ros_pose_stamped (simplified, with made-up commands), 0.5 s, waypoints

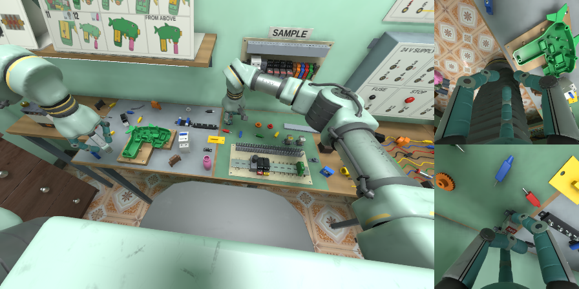R 609 5 46, 21 1 -98, -1 100 0, 29, tips 0 26 109, 20 8 151, -19 7 150. L 326 399 149, 0 0 -100, 100 0 0, 30, tips 0 23 146, 20 -12 146, -19 -11 146. Base. Head 7 55. Camera 98 11 545, 57 7 -82, 12 -99 0
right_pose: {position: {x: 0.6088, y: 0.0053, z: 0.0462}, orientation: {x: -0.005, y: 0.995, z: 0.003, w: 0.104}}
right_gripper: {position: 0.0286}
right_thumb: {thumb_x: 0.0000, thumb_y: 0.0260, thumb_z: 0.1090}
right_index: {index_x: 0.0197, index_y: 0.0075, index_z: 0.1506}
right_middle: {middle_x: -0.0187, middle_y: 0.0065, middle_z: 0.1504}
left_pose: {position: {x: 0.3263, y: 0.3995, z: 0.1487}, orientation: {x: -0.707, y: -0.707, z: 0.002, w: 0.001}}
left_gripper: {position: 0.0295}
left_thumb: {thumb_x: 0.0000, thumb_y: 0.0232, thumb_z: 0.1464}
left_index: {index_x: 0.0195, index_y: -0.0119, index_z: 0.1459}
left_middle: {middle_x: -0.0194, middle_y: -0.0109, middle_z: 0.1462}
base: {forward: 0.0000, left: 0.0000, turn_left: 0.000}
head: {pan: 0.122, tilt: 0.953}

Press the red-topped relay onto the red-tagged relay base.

right_pose: {position: {x: 0.5158, y: -0.0415, z: 0.1058}, orientation: {x: -0.011, y: 0.994, z: 0.003, w: 0.110}}
right_gripper: {position: 0.0139}
right_thumb: {thumb_x: 0.0000, thumb_y: 0.0258, thumb_z: 0.1085}
right_index: {index_x: 0.0031, index_y: 0.0044, index_z: 0.1449}
right_middle: {middle_x: -0.0027, middle_y: 0.0039, middle_z: 0.1447}
left_pose: {position: {x: 0.3253, y: 0.3991, z: 0.1492}, orientation: {x: -0.707, y: -0.707, z: 0.002, w: 0.001}}
left_gripper: {position: 0.0297}
left_index: {index_x: 0.0196, index_y: -0.0119, index_z: 0.1459}
left_middle: {middle_x: -0.0201, middle_y: -0.0104, middle_z: 0.1462}
base: {forward: 0.0000, left: -0.0001, turn_left: 0.000}
